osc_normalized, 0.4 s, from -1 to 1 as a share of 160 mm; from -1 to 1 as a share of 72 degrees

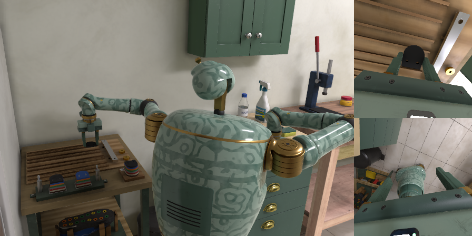R 432 -129 936, 0 0 -100, 0 -100 0, 110. L 166 688 930, -1 0 -100, 81 -59 -1, 49. Base. Camera -859 -369 1564, 83 46 -33, 49 -87 2

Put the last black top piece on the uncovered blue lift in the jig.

[0.000, 0.000, 0.000, 0.000, 0.000, 0.000, -1.00, -0.423, -0.317, 0.108, -0.002, -0.002, 0.006, 0.16, 0.000, 0.000, 0.000]
